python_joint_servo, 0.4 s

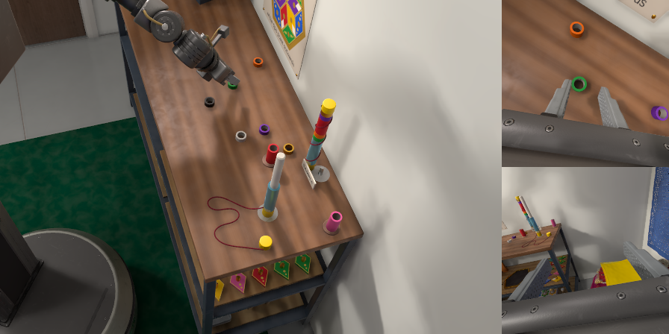R joints -24 56 -42 93 33 33 -140, 334 -366 165, 83 55 -13, 56 -83 2, 110. L joints -9 46 -16 87 -7 -54 -88, 405 597 64, 37 47 -81, 81 -59 3, 42. Torso joints 938. Base. Camera 663 -408 1218, -8 53 -84, 96 28 8
right.servo_j([-0.428, 0.985, -0.736, 1.632, 0.568, 0.568, -2.438])
right.gripper.move(0.110)
left.servo_j([-0.163, 0.809, -0.274, 1.514, -0.118, -0.950, -1.542])
left.gripper.move(0.042)
torso.move(0.938)
base.move(0.000, 0.000, 0.000)

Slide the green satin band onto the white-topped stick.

left.servo_j([-0.122, 0.789, -0.276, 1.440, -0.136, -0.957, -1.540])
